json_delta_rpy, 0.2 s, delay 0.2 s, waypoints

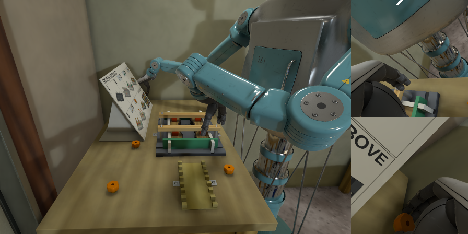R 451 -675 56, -10 -15 -98, 84 -53 -1, 27, tips 15 26 124, 21 69 125, 4 68 125. L 327 20 143, 0 0 -100, 86 50 0, 96, tips 15 9 124, 22 -103 125, 4 -103 126. Base. Camera 619 518 431, -28 -87 -41, -95 30 2

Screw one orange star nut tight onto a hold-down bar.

{"right": {"position": {"x": -12.6, "y": 21.2, "z": 18.8}, "rotation": {"roll": -0.1, "pitch": 0.0, "yaw": 8.6}, "grip": 0.12, "thumb": {"thumb_x": 1.0, "thumb_y": 16.0, "thumb_z": -4.1}, "index": {"index_x": -0.1, "index_y": -11.0, "index_z": -3.1}, "middle": {"middle_x": 0.2, "middle_y": -5.0, "middle_z": -1.1}}, "left": {"position": {"x": -0.5, "y": 0.7, "z": -0.2}, "rotation": {"roll": 0.1, "pitch": 0.1, "yaw": -0.1}, "thumb": {"thumb_x": 0.2, "thumb_y": -0.7, "thumb_z": 0.4}, "index": {"index_x": 0.0, "index_y": 0.2, "index_z": 0.1}, "middle": {"middle_x": 0.0, "middle_y": 0.1, "middle_z": 0.0}}, "base": {"forward": -0.4, "left": 0.1, "turn_left": 0.0}}
